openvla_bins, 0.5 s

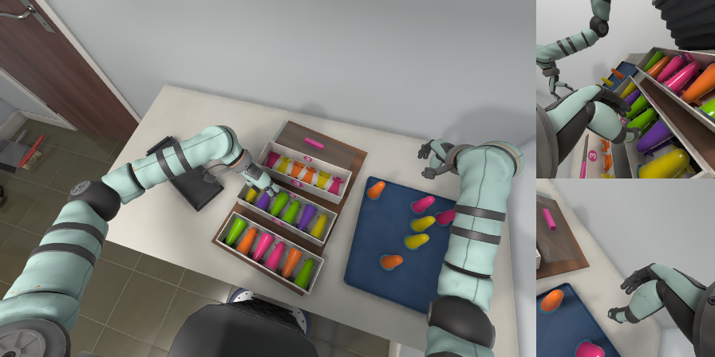R 410 -39 646, 5 42 90, 13 -90 41, 38, tips 13 13 105, 17 64 105, 3 64 105. L -10 41 695, 16 48 86, -87 -34 35, 30, tips 13 -18 104, 18 -61 105, 3 -61 105. Base. Camera 760, -5 -42 -91

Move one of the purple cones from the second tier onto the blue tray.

128 128 128 128 128 128 122 128 128 128 128 128 128 128 128 128 124 129 135 127 128 127 97 128 128 128 128 128 128 128 128 128 128 128 128
